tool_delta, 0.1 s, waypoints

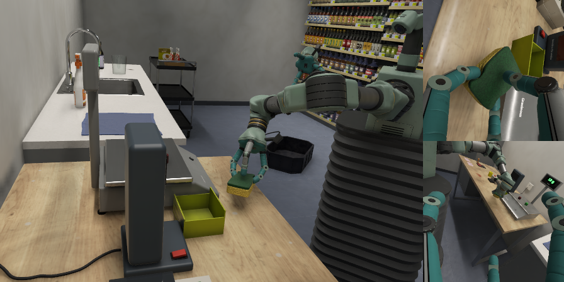R 426 183 1502, -30 19 -94, -95 7 31, 142, tips 0 -82 147, 71 41 147, -71 41 147. L 134 425 901, -22 71 -67, -25 -70 -67, 42, tips 0 24 146, 29 -14 148, -29 -14 147. Camera 513, 3 34 94, 100 -8 0

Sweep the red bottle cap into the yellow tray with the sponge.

R500500500 L482530470502480522486t500503500i493500499m509501498
